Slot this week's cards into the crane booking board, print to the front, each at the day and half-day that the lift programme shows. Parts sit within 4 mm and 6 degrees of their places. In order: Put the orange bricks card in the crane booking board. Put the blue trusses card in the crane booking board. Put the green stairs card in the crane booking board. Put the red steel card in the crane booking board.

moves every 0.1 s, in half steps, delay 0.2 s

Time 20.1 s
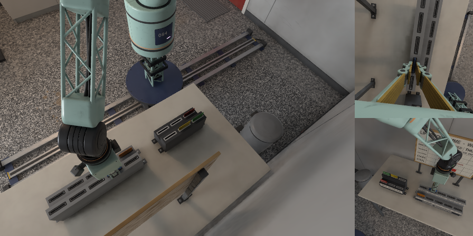C563 R453707296500600500441500581013e464552389

hold
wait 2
R500486500
R500472500
R503454502
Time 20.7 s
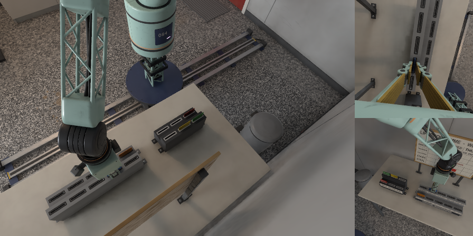C563 R453708296500600500441500581013e464552389

R509448507
R530452523
R553466539
R572478551
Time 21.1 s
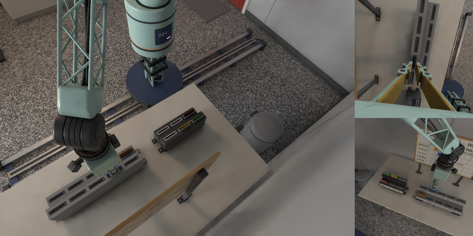C563 R454699296500600499441500581013e465547393

R579486559
R582492561
R586494562
R586498562
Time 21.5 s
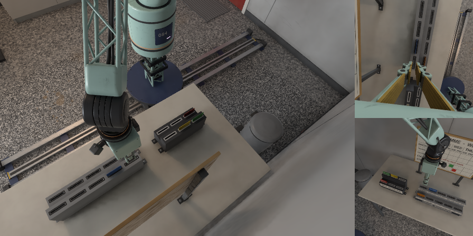C563 R470693308499600499441501581013e473536400

R583500562
R583500562
R583498562
R585498561
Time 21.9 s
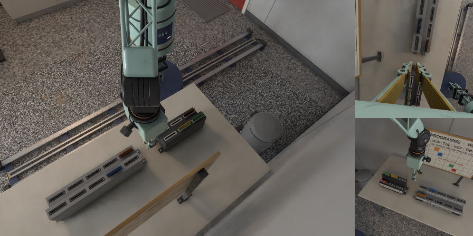C563 R488693322499600498441501581013e484528408

R583498562
R583500562
R585500561
R585502561
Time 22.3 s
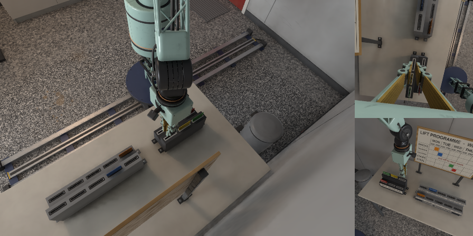C563 R507693335499600499441501581013e494522415

R583504559
R579506559
R574512555
R560516544
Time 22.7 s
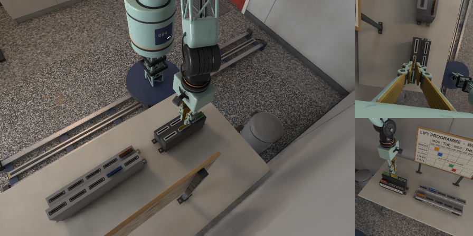C563 R523693347499600498441501581013e505518421

R545520533
R528522519
R514520508
R503512502
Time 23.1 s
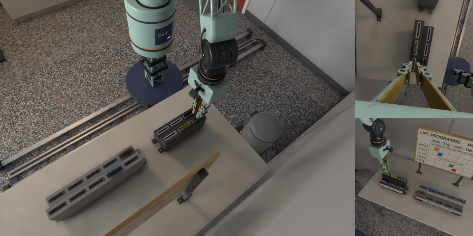C563 R537697357499600499441500581013e514517425

hold
hold
R498500499
R498502499
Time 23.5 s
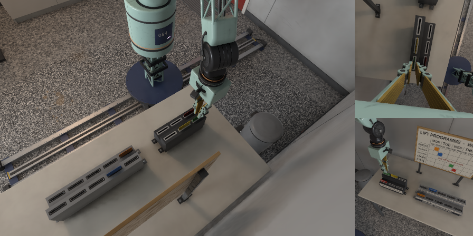C563 R538699358500600500441500581013e515519423

R500512500
R500524500
R500532500
R500534500
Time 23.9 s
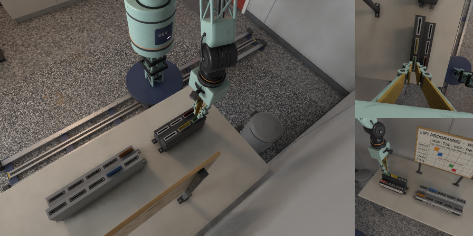C563 R538701358500600500441500581013e515519423

R500526500
R500516500
hold
hold
